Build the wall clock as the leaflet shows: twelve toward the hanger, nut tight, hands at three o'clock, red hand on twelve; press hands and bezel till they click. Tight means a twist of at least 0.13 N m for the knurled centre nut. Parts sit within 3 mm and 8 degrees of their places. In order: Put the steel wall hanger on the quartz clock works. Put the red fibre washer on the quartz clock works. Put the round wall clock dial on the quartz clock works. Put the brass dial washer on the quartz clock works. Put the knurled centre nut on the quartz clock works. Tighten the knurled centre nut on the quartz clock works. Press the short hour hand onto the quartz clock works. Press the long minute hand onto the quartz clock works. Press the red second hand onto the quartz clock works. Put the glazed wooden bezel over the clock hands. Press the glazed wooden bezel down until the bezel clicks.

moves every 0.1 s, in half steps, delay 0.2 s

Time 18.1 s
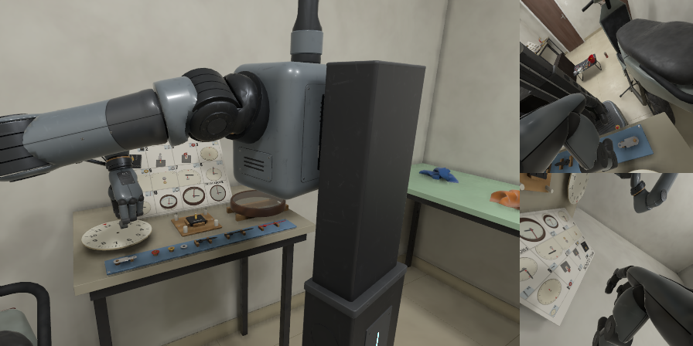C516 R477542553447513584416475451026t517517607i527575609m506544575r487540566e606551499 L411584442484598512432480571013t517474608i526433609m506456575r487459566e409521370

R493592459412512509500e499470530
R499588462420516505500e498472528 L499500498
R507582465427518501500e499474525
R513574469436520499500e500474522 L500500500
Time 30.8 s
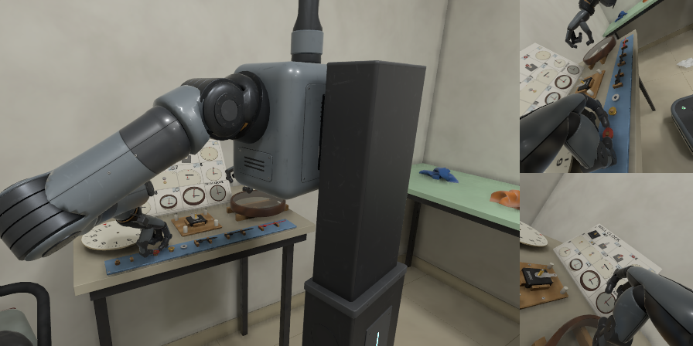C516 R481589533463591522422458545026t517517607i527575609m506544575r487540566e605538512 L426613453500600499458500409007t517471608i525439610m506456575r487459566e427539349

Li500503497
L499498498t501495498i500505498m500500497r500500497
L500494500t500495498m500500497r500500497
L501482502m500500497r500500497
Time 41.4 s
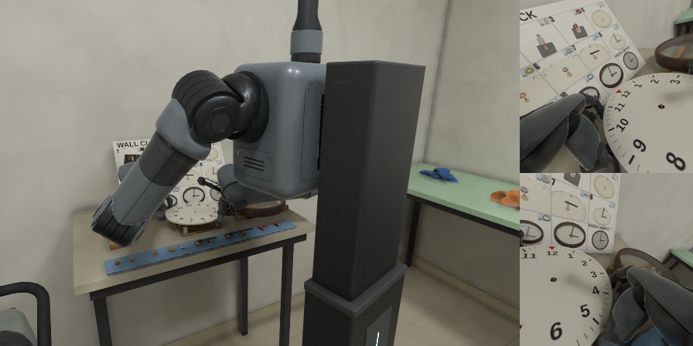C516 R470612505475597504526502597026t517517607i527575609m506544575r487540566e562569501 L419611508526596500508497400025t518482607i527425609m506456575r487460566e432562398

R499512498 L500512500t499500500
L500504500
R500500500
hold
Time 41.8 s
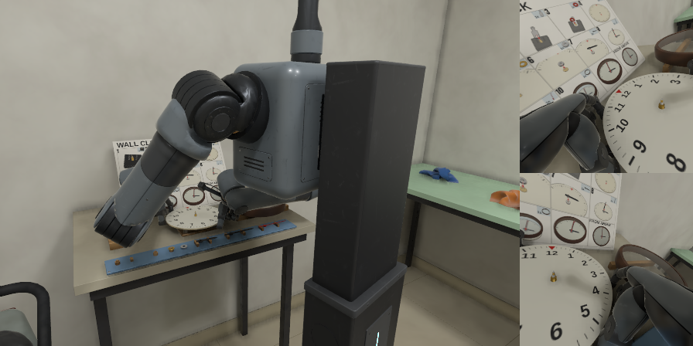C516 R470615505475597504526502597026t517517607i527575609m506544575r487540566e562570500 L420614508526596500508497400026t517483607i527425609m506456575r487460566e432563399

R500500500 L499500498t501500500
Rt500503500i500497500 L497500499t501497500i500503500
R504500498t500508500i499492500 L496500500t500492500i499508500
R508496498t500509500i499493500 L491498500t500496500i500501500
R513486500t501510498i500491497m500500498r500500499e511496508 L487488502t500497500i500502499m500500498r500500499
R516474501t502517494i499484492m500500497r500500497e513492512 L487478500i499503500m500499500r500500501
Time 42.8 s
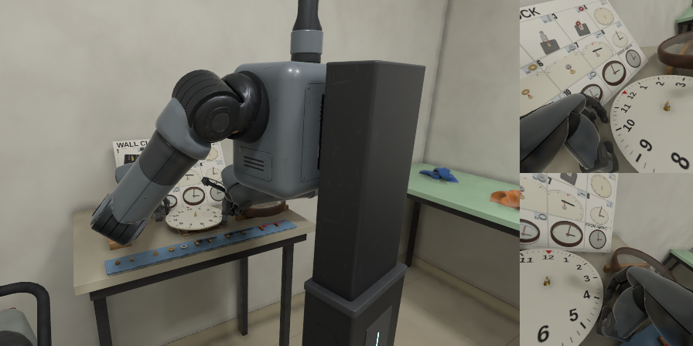C516 R473609506475597505524501597000t519537603i525556603m506544573r487540564e565568503 L417610508525597500508498400017t517477607i526432609m506456575r487460567e431561398

R522456570540414495500e596384588 L545466399541500535500t500499500i500500501
R526460577543406496500e604356577 L550478387539500536500t500499499i500502499m500500499r500500499
R524462578542406494500e600344555 L549496385522500529500t500501500i500501500m500500499
R522464574540414495500t500499501e582354528 L547510389503502519500i500502499
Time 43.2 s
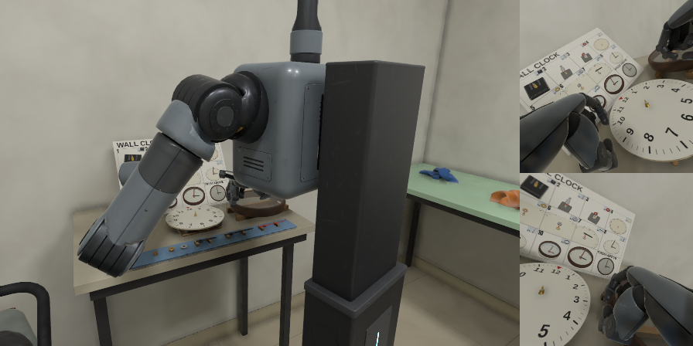C516 R476598517473595514477480595002t518533606i525560607m506543574r487540565e579552518 L422600493505597522507521403012t517474607i526434609m506456575r487460567e438565373

R517474556529434496500 L541522396487502509500t500498499i500503499m500500498r500500498
R512486537518456495500 L535530406477500503500t500499500i500501500m500500501r500500501e538470434
R505494518508476498500 L525526429478500500500i500499501r500500501
R502498508 L517518453485500501500t500500501
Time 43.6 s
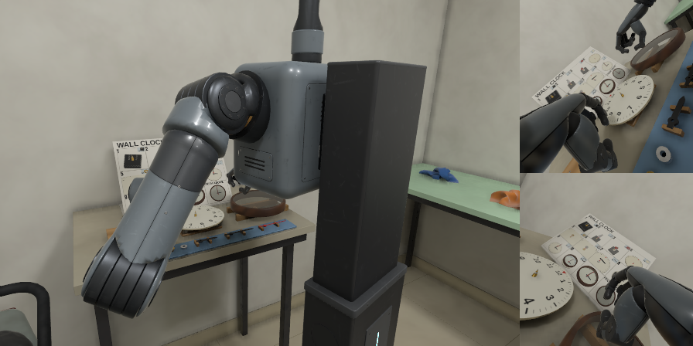C516 R481590532466591522428459556008t517529608i525563608m506544575r487540566e596524526 L432601470490596527502528404011t517474607i526436608m506456574r487460566e454561347

L509510478
L503504492497500499500i500499500
hold
hold
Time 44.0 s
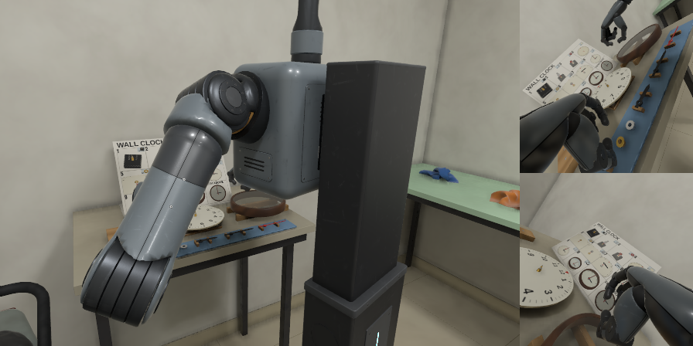C516 R481589534464591521422458547008t517529608i525563608m506544575r487540566e598519526 L436605459490598517502517401011t517473608i526435609m506456575r487460567e458557340

L500510500491500496500
L498520501481500489500
L497530504478500487500
L498534505478500487500
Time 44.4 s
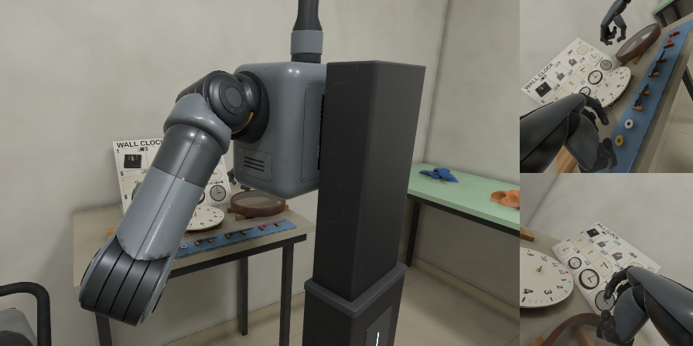C516 R481589534464591521422458547008t517529608i525563608m506544575r487540566e598520526 L436606458491599514502514401011t517473608i526435609m506456575r487460567e457557341

L499528503487500491500
L500516500t500497500i500503500
L504508498499500498500t500495500i500505500
L502504499
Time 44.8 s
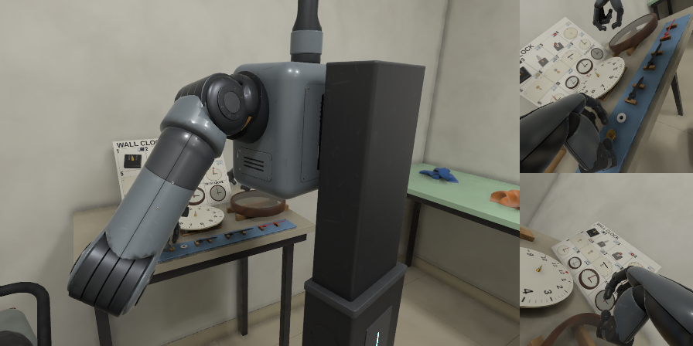C516 R481589535464591521422458547008t517529608i525563608m506544575r487540566e598520526 L435612459500600500503500400011t517473608i526435609m506456575r487460567e450559347

Li500505500
Li500505500
Lt500503499i500501499
Lt501499498i500502498m500500498r500500498
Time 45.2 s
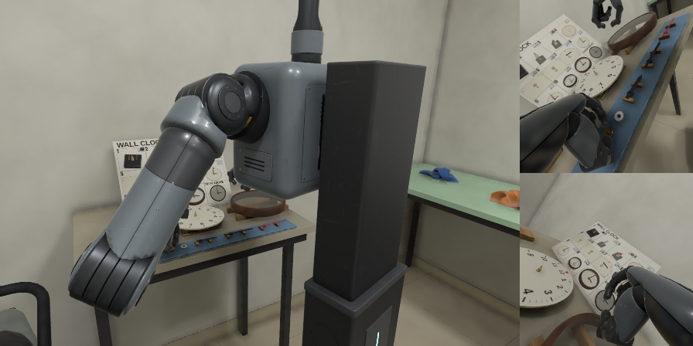C516 R481589534464591521422458547008t517529608i525563608m506544575r487540566e598520526 L436613458501600499503499400004t517469608i525439609m506456575r487460567e450559347

Li500502498m500500497r500500497
R499500498 L499498498t501497499i500504498
L499494498t500498500i500504499m500500497r500500497
L500492500t500498500m500500497r500500497
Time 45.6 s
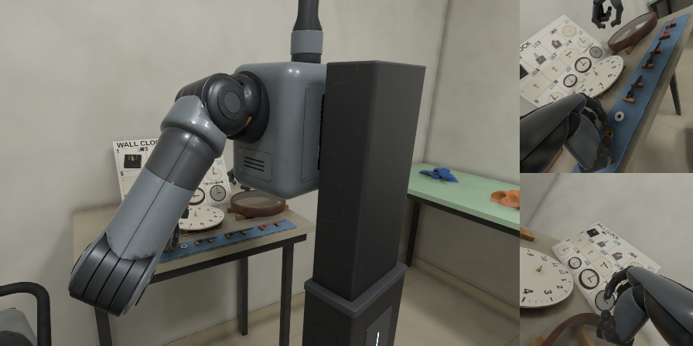C516 R481589534464591521422458547008t517529608i525563608m506544575r487540566e598520526 L436613458501600499503499400004t518469606i525441608m506456574r487460565e450559347

L502494499t500498500i500503500m500500497r500500497
Lt499501501i500499501m500501500r500500499
Lt499497501i500503501m500500505r500500505
Lt499496501i499503501
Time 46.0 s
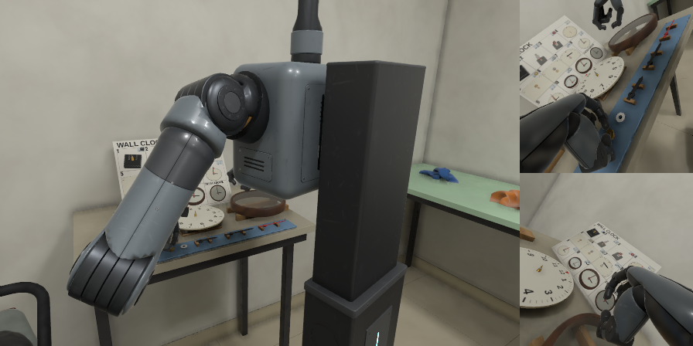C516 R481589534464591521422458547008t517529608i525563608m506544575r487540566e598520526 L436612458501600499503499400000t518467606i525445608m506456570r487460562e450559347

Lt500495501i500504501
L500498500t500504500i501492500
L500494500t500510500i501487500
L500492500
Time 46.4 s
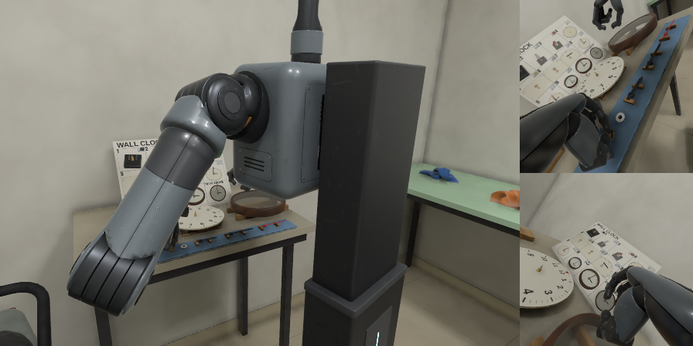C516 R481589534464591521422458547008t517529608i525563608m506544575r487540566e598520526 L436612458501600499503499400000t517463608i524448609m506456575r487460566e450559347

L500490500t500506500
L500492500
hold
hold
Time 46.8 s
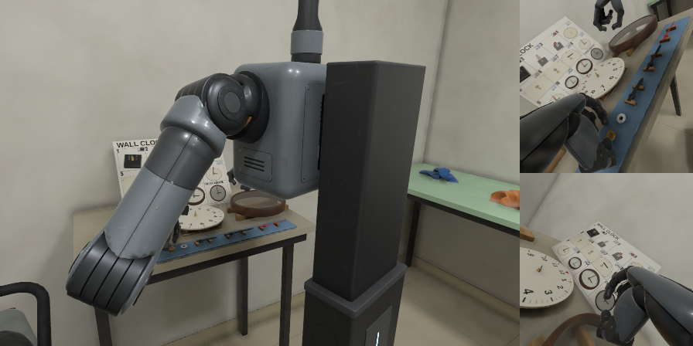C516 R481589534464591521422458547008t517529608i525563608m506544575r487540566e598520526 L436611458501600499503499400010t517472607i526435609m506456575r487460566e450559347

L500506500
L500512500
L500514500501500502500
L499512498t500497500i500503500
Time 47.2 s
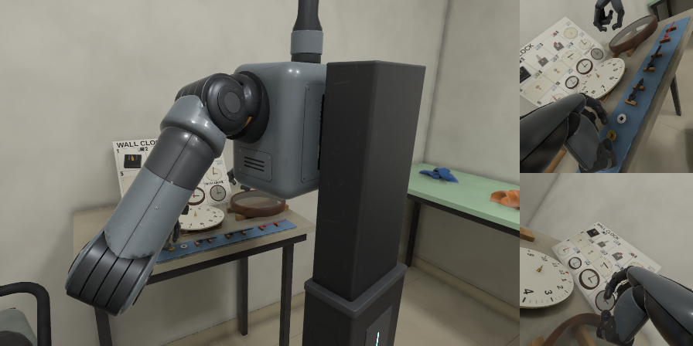C516 R481589534464591521422458547008t517529608i525563608m506544575r487540566e598520526 L436611458501600499503499400011t517473607i526435609m506456575r487460566e450559347

L502508499t500495500i499505500
L500504500
L500502500i499505500
Li499505500
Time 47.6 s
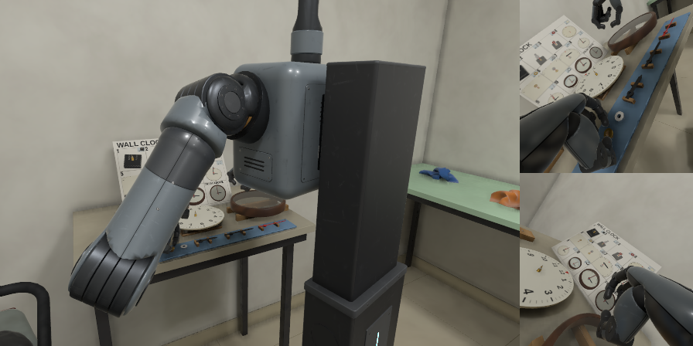C516 R481589534464591521422458547008t517529608i525563608m506544575r487540566e598520526 L436613458500600500503500400006t517470608i525438609m506456575r487460566e451559347

Lt500503500i500501500
Lt501500499i500502498m500500499r500500499
Lt501499498i500503497m500500497r500500497
hold
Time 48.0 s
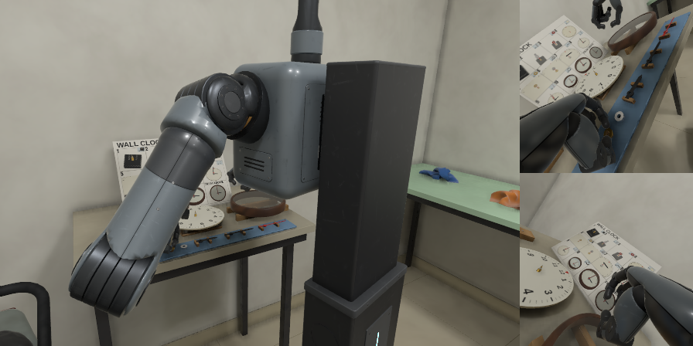C516 R481589534464591521422458547008t517529608i525563608m506544575r487540566e598520526 L436613458500600500503500400005t517470608i525441610m506456575r487460566e451559347

L500496500t500498499i500504498m500500497r500500497
L500484500i500504499m500500497r500500497
L502474504503498501500t500497500m500500497
L506464524513496504500m500500497r500500497
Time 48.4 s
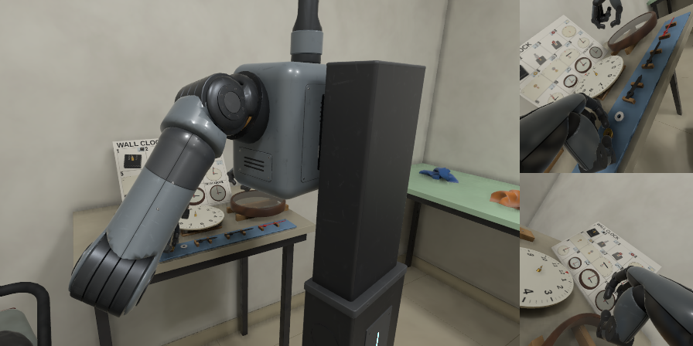C516 R481589534464591521422458547008t517529608i525563608m506544575r487540566e598520526 L436613458500600499503499400005t517470607i525441609m506456571r487460563e451559347

L511456548527496509500t501496499i500504498m500500497r500499498
L518458574541492515500m500500497r500499498
L524464596547490517500t501495498i500504498
L525474611530488510500r500499499
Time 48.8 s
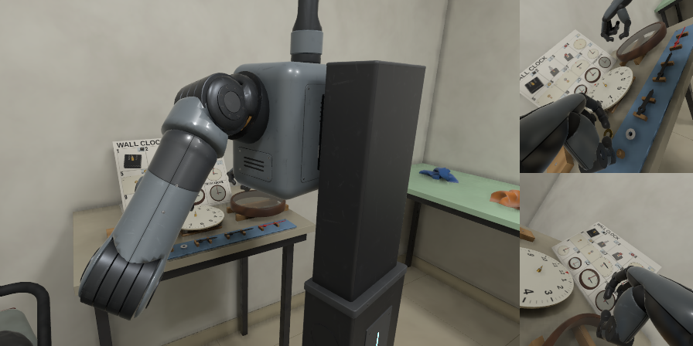C516 R481589534464591521422458547008t517529608i525563608m506544575r487540566e598520526 L437605466495599513506514401005t517470608i525442609m506456568r487459560e453561348

L523486621504488498500m500500499r500499499
L519498625476488488500e494548665
L517506617457488482500
L516504588460492482500
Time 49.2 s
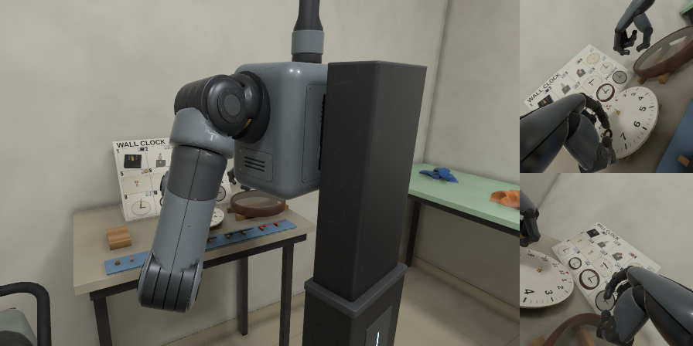C516 R481589534464591522422458547008t517529608i525563608m506544575r487540566e598520526 L442600490490596525514526405005t517470608i525442609m506456566r487458559e464574365

L510500555474496489500t500498500i500502500e468490595
L505498522488498495500t499500502i500500502m500500509r500502508e474490542
Lt499498502i500503502
Lt499496501i499504501m500500508
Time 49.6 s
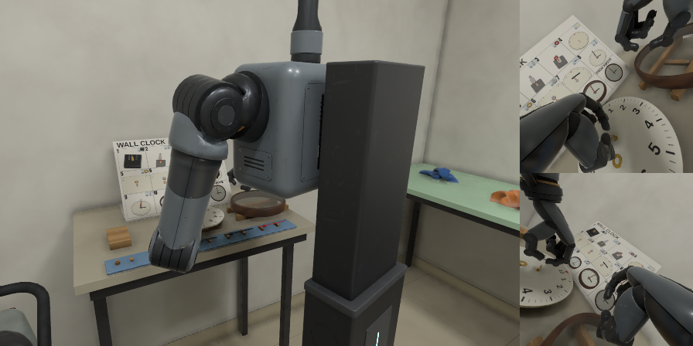C516 R481590535464591521422458547008t517529608i525563608m506544575r487540566e598520526 L444602506499600501520501402000t518465606i525446607m506456565r487458558e458576396

L498500501500500500500t500495500
Lt500495500r500500501
L500500500t500496500
Lt501499499i500503499m500500499
